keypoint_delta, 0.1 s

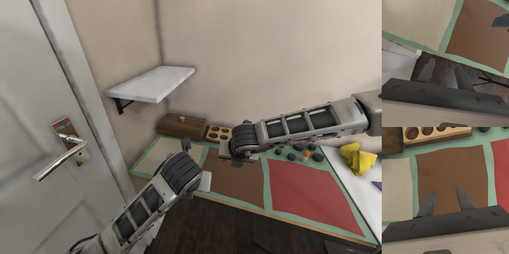R 154 405 380, 10 87 49, 98 0 -20, 46. L 4 405 281, 10 87 49, 98 0 -20, 46. Base. Head 0 34. Camera 509, 0 56 83, 100 0 0

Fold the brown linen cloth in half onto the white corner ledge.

R499500500501501500501500500 L500500500500500500500500500 B506499459 E501500
